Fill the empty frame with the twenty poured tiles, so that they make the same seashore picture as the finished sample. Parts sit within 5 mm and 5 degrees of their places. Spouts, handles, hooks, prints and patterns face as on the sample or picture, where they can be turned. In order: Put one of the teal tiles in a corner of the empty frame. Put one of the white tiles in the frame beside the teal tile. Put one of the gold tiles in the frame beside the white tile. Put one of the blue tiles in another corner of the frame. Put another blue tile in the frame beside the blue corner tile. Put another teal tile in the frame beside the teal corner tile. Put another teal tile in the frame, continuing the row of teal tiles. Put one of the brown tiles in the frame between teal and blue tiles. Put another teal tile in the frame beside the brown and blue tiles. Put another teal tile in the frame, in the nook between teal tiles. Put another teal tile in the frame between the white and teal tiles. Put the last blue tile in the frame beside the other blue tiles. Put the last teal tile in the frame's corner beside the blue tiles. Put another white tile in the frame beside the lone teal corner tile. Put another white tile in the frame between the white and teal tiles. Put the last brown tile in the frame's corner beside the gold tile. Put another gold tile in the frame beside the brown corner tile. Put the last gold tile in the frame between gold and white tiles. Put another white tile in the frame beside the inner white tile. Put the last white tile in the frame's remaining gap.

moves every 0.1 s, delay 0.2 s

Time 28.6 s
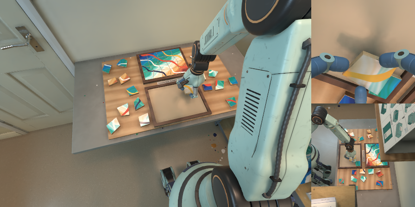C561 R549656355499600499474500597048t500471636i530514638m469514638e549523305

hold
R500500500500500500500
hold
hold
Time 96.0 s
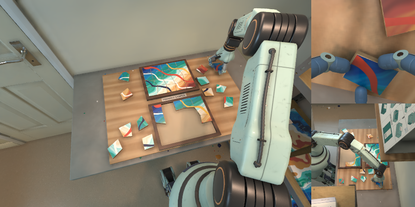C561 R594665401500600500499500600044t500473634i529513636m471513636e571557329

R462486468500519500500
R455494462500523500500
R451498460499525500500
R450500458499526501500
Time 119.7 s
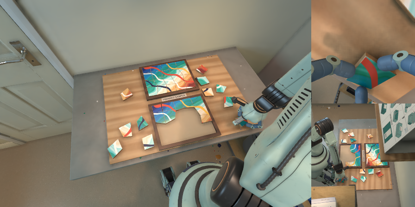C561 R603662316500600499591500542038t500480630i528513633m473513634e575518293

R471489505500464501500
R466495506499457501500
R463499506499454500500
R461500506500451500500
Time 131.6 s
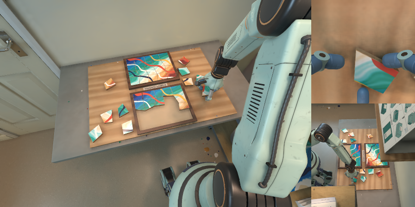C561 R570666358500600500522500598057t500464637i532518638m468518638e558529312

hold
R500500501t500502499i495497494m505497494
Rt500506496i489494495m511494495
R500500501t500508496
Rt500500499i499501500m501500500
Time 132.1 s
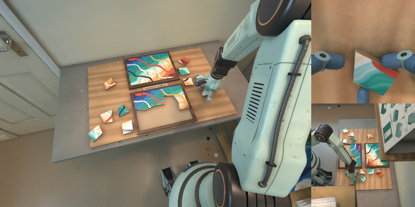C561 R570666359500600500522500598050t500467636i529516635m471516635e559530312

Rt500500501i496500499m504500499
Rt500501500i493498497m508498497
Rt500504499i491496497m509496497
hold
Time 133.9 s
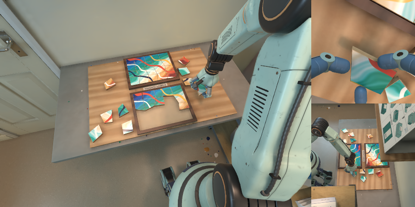C561 R558656356500600500475500597044t500473633i529513635m471513635e552522304

R455501488499451500500
R457501488499453500500
R462503490500458501500
R468505492500464501500
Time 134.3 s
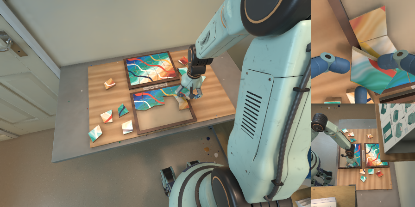C561 R536656350501600500412501547044t500473633i529513635m471512635e541520300

R477509494500474501500
R486510496500485500500
R493506498500493500500
R498502500
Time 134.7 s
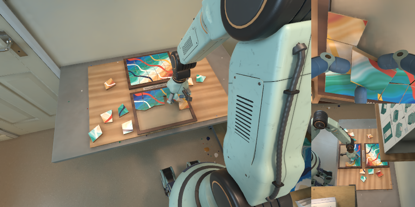C561 R524659346500600500400500502044t500473633i529513635m471512635e536522301

hold
hold
hold
hold
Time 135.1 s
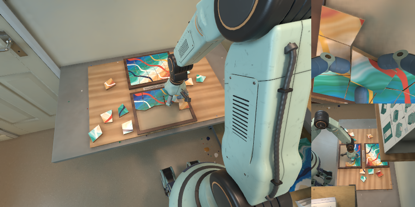C561 R523660346500600501400500498044t500473633i529513635m471512635e536522301

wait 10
R500502500499500501500
R500503500
R500504500499500501500
R500505500500499501500
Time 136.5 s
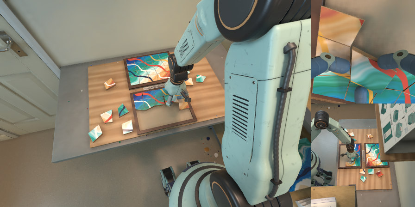C561 R523660346499600500400499498044t500473633i529513635m471512635e536522302

R499505502500497500500
R499505503500496500500
hold
R500502501500499500500
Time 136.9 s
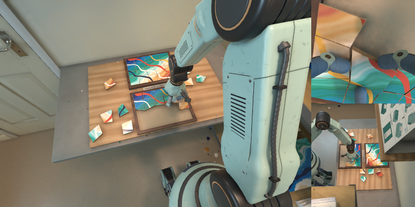C561 R522662347499600499400499495044t500473633i529513635m471512635e536524304

hold
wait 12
R501500500
R502500500t500499500i493499497m507499497
Rt500497501i497502500m503502500
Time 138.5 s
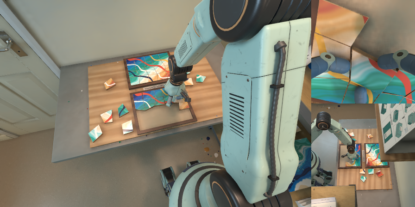C561 R522663347499600499400499494044t500473633i529513635m471512635e536525305

R501499500t500493502i501504501m499504501
R500498500i502505501m498505501
R500496500i502504501m497505501
R500494500m498502501
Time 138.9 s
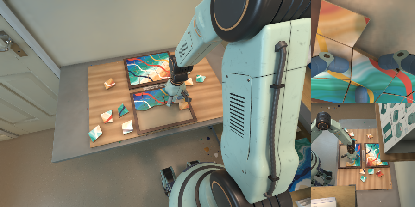C561 R523663347499600499400499494048t500468635i529515636m471515636e536524304

R500493500
R500495500
hold
hold
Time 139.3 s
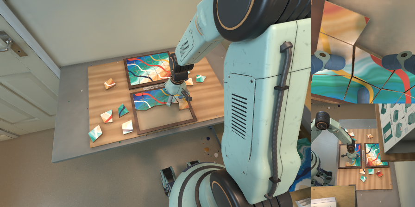C561 R523661347499600499400499494054t500466635i531518637m469518637e536523303

hold
R493492498500494500500t500499501
R483485497500486500500
R469487494501474500500t500499501
R456493492501463500500t500499501
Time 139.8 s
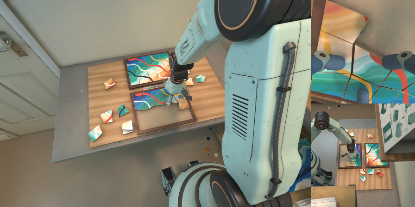C561 R522659347499600499400499490054t500465636i531518637m469518637e536522301

R448497491500456500500
R445499491500454500500
R444499490500453500500
R444500490500452500500
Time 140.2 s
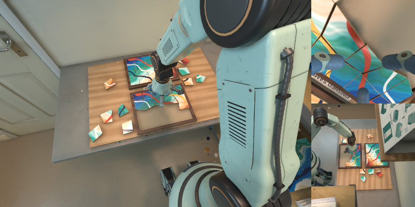C561 R504655344499600500418499442055t500464637i531518637m469518637e529521298

R444501490500452501500
R444502490500452501500
R445504491500454501500
R451509492500459501500
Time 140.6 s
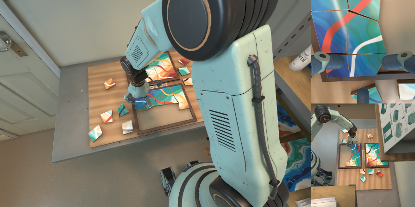C561 R480655339500600500477500403055t500464637i531518637m469518637e517525297

R465514494500470501500
R479517496500481501500
R490511498500491501500
hold
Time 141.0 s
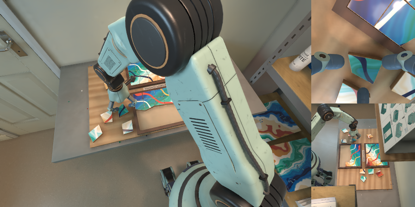C561 R458660335500600499539499408055t500464637i531518637m469518637e504534298

hold
hold
hold
R500504501
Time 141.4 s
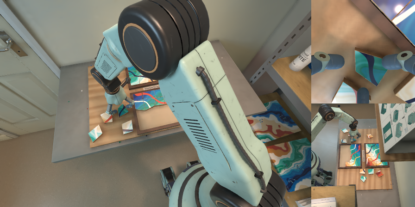C561 R457662335500600499543500410055t500464637i531518637m469518637e503534298

R500508501
R500510501501500499500
R500510501
R500507500
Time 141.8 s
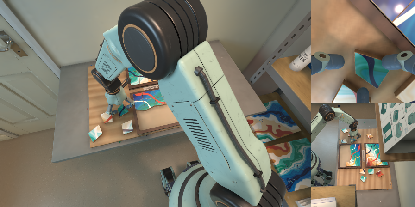C561 R457664335500600500543500410055t500464637i531518637m469518637e502536299

R501503500
hold
R500501500
hold
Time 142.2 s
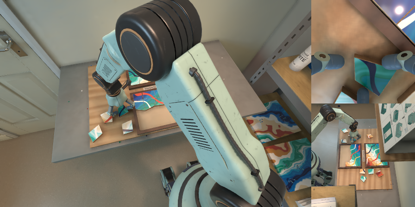C561 R457666335500600500543500410055t500464637i531518637m469518637e502537299

hold
R500500499t500503498i495497496m505497496
R501499499t500512495i490494496m511494496
Rt500507498i500499500m501500500
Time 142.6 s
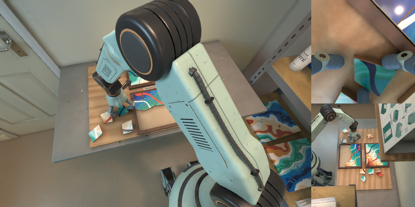C561 R457666335500600500543500410055t500464637i531518637m469518637e502537299

R500500500t500501500i498499500m503499500
Rt500499500i494498498m506498498
Rt500501499i491496497m508496497
hold
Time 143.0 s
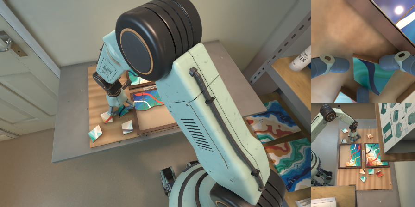C561 R457666335500600500543500410047t500470635i529515635m472515635e502537299

Rt500502499i491497496m509497496
Rt500501499m509498496
hold
hold
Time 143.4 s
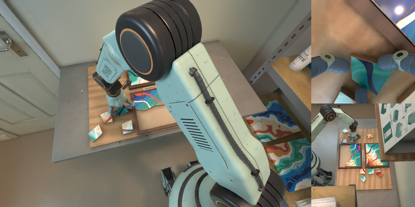C561 R457666335500600500543500410044t500473633i528513635m472513635e502537299

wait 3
R500496500
R501491499500501500500
R503482498500506500500
R507475498500513500500
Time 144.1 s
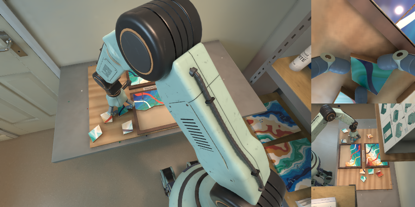C561 R457665335500600500543500410043t500473633i528513635m472513635e503536298

R514479496500524501500
R520487493499536500500
R524494492499544500500
R525498492500546500500
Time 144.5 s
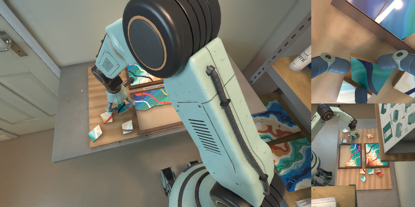C561 R460657334500600501524501403043t500473633i528513635m472513635e507530296

R526500491500548500500
R526501491499549500500
R526501492499549500500
R526501492499548499500
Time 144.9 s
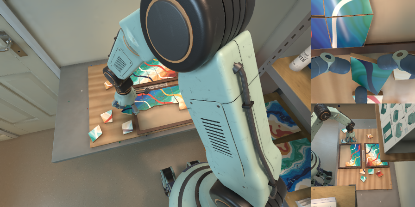C561 R472656330499600500449500414043t500473633i528513635m472513635e514524293

R525503492499546499500
R522505493500541499500
R515508495500530500500
R509510496500518500500
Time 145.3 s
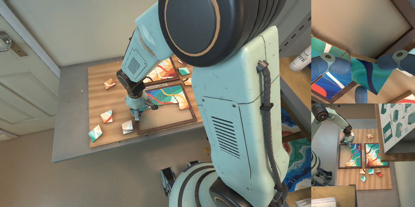C561 R482656327500600499408499460043t500473633i528513635m472513635e518522292

R504507498
R501503500500502500500
hold
hold
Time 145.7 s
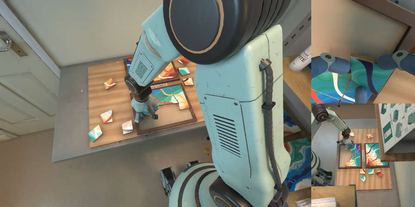C561 R487660325500600500401500490043t500473633i528513635m472513635e519522293

hold
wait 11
R500501500500501500500
R500503500500502501500
R500505500
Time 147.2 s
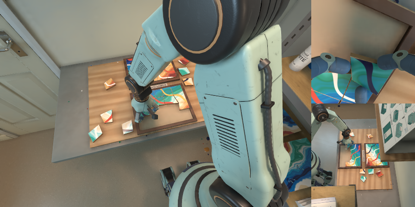C561 R487660325500600500400500490043t500473633i528513635m472513635e519522293

R500505500
R499505500
R498505501
R499505501
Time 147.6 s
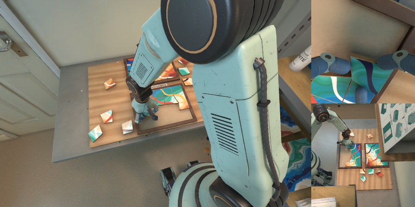C561 R487662325499600500400499492043t500473633i528513635m472513635e518523294

hold
R500501500
hold
hold
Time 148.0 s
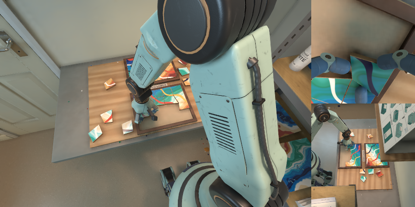C561 R486663326499600500400499492043t500473633i528512635m472513634e517524295

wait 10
R501501500t500500499i492499496
R502501500t500499500i493500497m507499498
Rt500496501i497502499m503502500
Rt500494502i501504501m499504501
R500499500m498504501
R500497500t500497501i501504501m498504501
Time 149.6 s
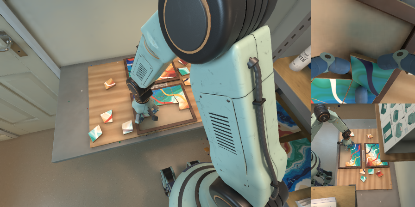C561 R487663326499600500400499492045t500471633i529513635m472513634e518524295

R499494500i501503500
R500492500t500499500i500501500
R500494500t500499501
hold
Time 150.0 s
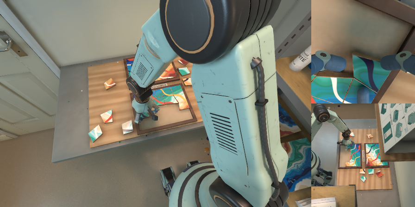C561 R487662326499600500400499492051t500467634i530517635m471517635e518523295

hold
hold
R506492507500499500500t500497505i505503507m495503507
R514485517t500494507
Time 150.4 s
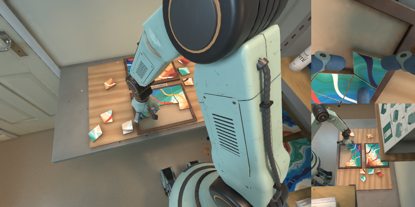C561 R487660326499600500400499492052t500466635i529517635m470517635e519522294

R525486530500498500500
R534491541500497500500
R539496548500496499500
R542499551500496499500
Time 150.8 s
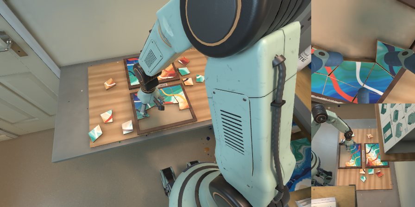C561 R495655335498600500401498489064t500461642i535520642m465520642e524521294

R542500551500497499500
R543501551501497499500
R543501551501496499500
R542500551501496499500
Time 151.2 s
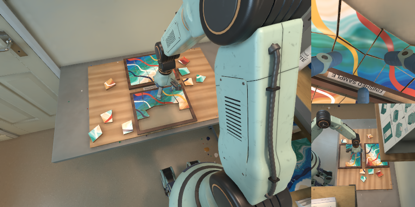C561 R513655357499600499401499484064t500460642i535520642m465520642e532524303

R543500552501496499500
R543501552501497499500
R540504549501497499500
R537508546501497499500
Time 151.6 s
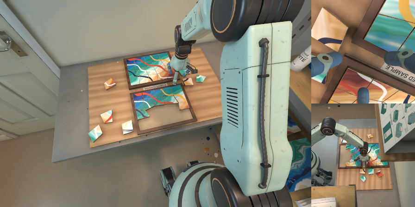C561 R534655382500600499403499478064t500460642i535520642m465520642e542535317

R528512535501497500500
R518514522
R508509510
R502504502500500499500
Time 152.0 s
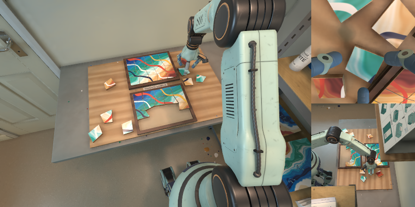C561 R545659397499600499403499474064t500460642i535520642m465520642e547545324

R500500500
hold
hold
R499504500
R499507500501500500500
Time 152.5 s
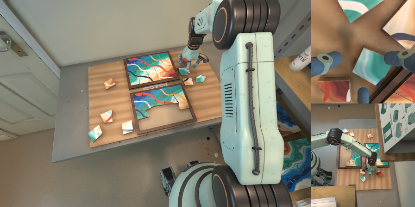C561 R547661398500600499404500474064t500460642i535520642m465520642e548548327

R500509500
R500509500
R500507500
R500504500
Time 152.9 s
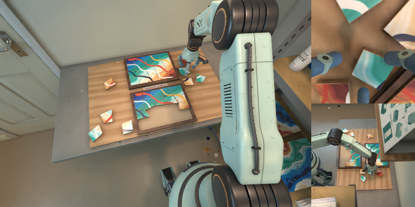C561 R547663398500600500404500474064t500460642i535520642m465520642e548549327

R500501500
hold
hold
R499500500t500505496i490494490m510494490
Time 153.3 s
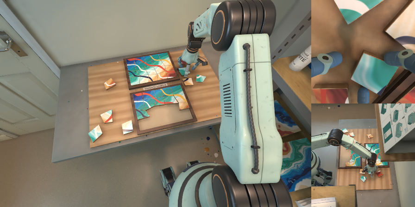C561 R547665398500600500404500474064t500460642i535520642m465520642e548550328

Rt500511491
R499500500t500509495i498499500m502499500
Rt500502501i495500503m505499503
Ri494499503m506499503
Rt500501500i492496498m508496498
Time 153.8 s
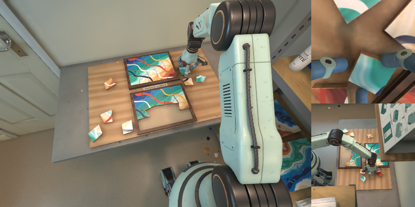C561 R546665398500600500404500474052t500470636i532517638m468517638e547550328

Rt500503498i491496496m509496496
Rt500504498i490496496m510496496
Rt500502499
hold
